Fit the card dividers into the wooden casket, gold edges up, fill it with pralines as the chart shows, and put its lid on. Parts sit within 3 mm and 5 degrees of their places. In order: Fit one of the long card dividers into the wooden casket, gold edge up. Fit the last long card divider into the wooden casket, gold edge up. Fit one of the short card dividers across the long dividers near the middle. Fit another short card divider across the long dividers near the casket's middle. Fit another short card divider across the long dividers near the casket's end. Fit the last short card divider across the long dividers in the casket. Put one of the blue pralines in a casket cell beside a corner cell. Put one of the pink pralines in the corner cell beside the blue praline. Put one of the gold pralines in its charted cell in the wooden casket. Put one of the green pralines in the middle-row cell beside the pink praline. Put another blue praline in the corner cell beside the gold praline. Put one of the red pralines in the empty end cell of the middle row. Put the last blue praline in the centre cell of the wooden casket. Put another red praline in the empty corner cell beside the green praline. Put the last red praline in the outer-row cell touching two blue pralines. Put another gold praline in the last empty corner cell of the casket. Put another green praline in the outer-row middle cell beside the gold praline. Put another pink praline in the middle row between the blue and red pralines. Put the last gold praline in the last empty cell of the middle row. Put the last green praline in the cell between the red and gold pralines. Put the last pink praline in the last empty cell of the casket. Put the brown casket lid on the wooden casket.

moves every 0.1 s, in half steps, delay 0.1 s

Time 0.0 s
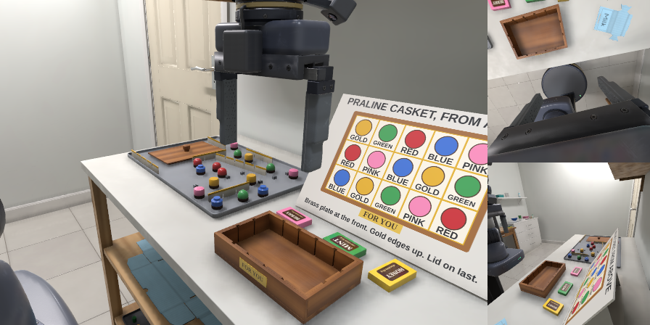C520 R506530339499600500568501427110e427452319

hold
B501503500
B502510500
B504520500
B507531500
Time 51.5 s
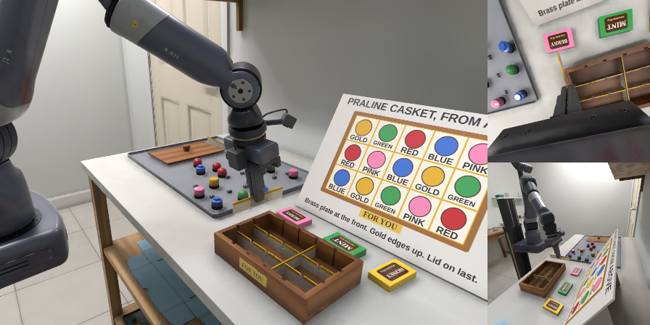C520 R509577405514598512561501421001e433468399

R528498401
R522514424
R513528451
R506520476
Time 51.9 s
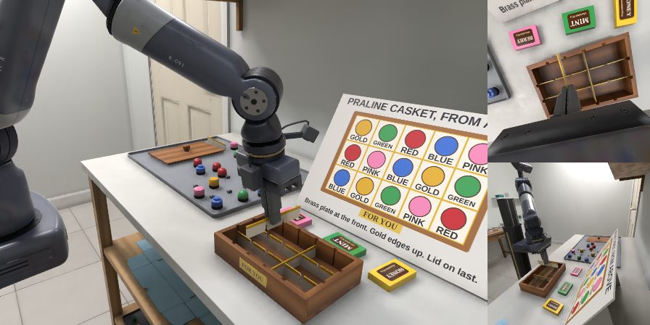C520 R514579387513598512561501421001e437472389

hold
hold
hold
R498500500500498500500
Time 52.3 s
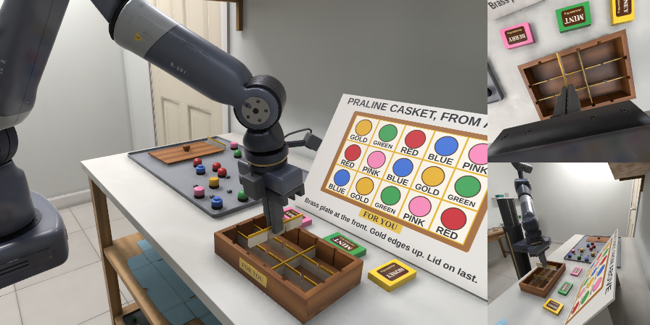C520 R515581385513598511561501421001e439474388

hold
hold
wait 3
R498504502
R498510502
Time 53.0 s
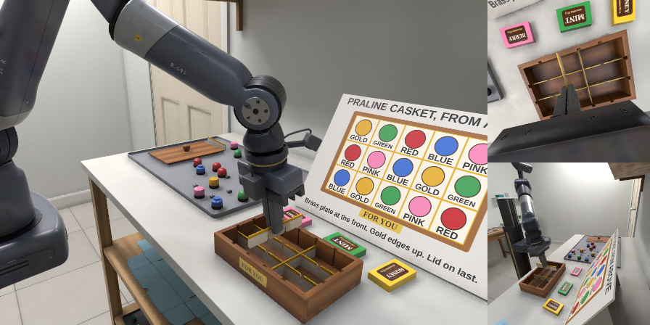C520 R515581385513598511562501421001e439474388

R498512502
R498510500
R498508500
R498506500
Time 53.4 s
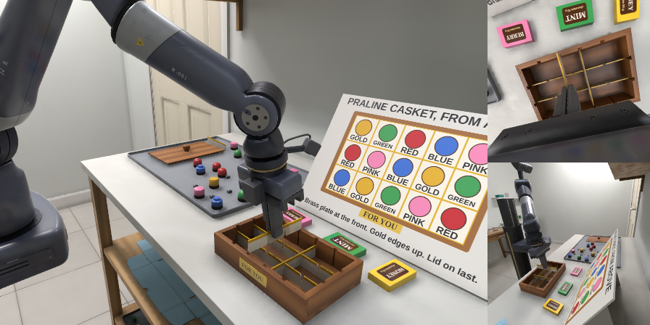C520 R515584385513598511562501421001e440475388

R500506500
R500506500
hold
R498504498
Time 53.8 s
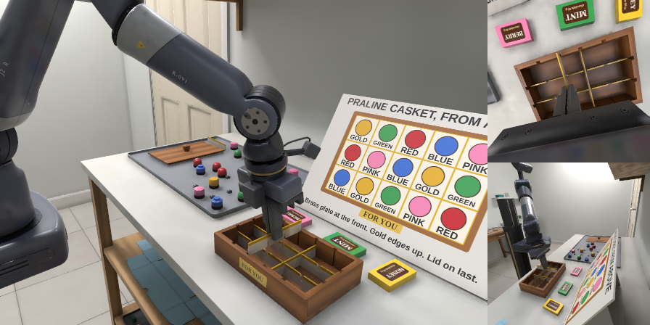C520 R515585385513598512562501422001e441475388

hold
hold
hold
R500502500
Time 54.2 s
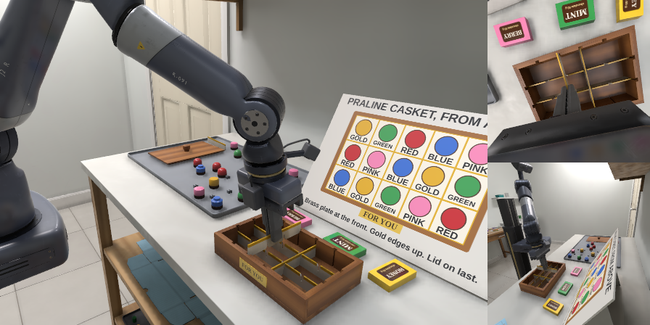C520 R514585385513598512562501422001e441475388

R500506500
R498508500
R498510500
R498510500
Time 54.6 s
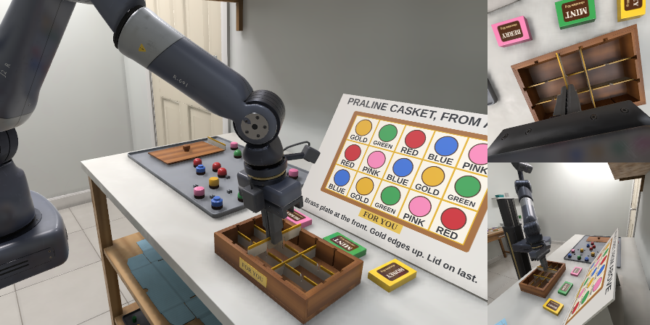C520 R514587385513598512562501422001e441476388

R498510500
R498510500
R500510500
R500510500
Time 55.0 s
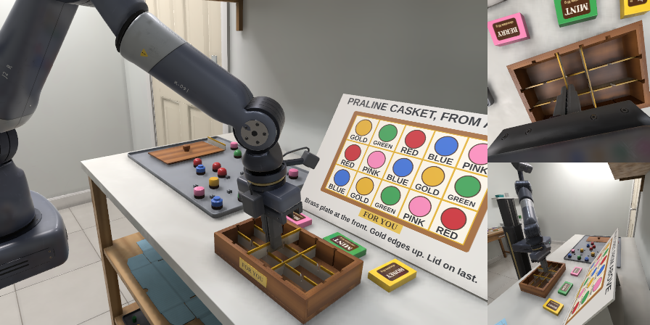C520 R514589385513598511562501421001e442477388

R500510500
R498510500
R498510500
R498510500
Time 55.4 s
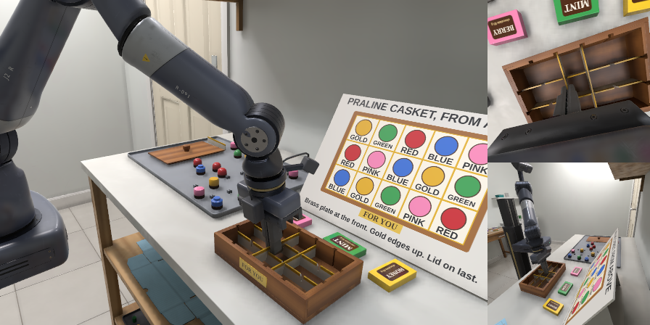C520 R514592385513598511562501421001e444478387

R500510500
hold
hold
R498502500500500500511
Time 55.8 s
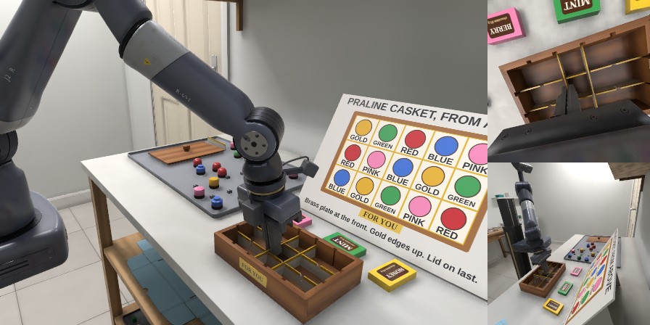C520 R515593385513598512562501422001e444479387

R498500500
hold
hold
hold
hold
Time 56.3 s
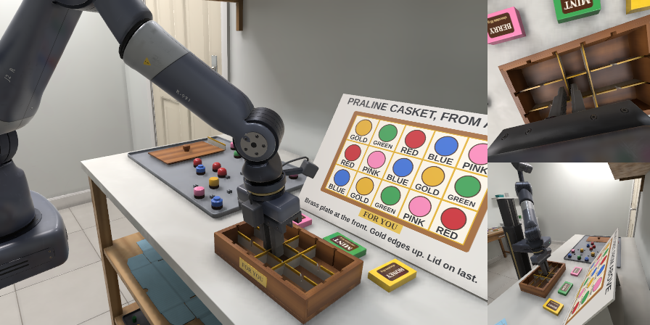C520 R514593385513598512562501422012e444479387

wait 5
R498466502
R496436509
R492434530500492498500
R486452556499484496503
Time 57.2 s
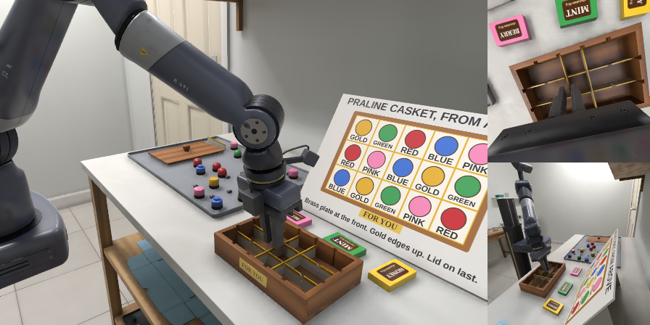C520 R514586386514598512562501422012e441475388

R481474581501480496500
R476492598503476495500
R476498605503472493500
R476498607503472493500
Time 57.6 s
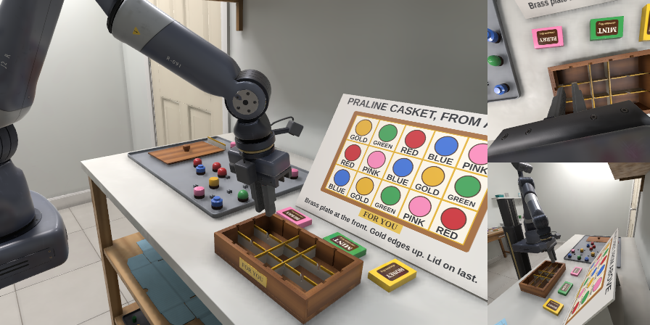C520 R510580402515598514573499431015e435470395

R476498607503474493500
R476498607505474495503
R476498605505474495500
R476498605503472493500
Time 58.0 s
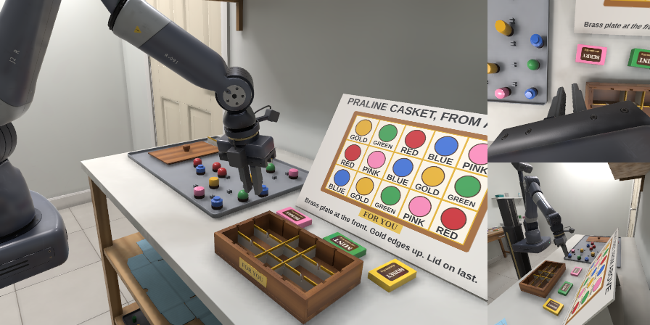C520 R505580426516597519585496448018e432468404

R474498607503472493500
R476496605503472493503
R476498605503474493500
R474498607505474493500
